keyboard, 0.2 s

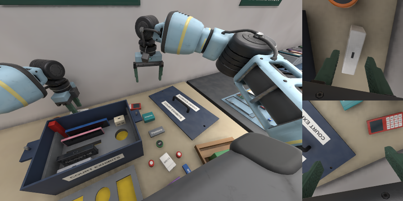R -12 264 445, 0 100 0, -99 0 -14, 104. L -376 377 347, 0 100 0, -20 0 98, 44. Base. Head -23 43. Camera 1306, 0 68 73, 100 0 0

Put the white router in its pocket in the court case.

L> f15
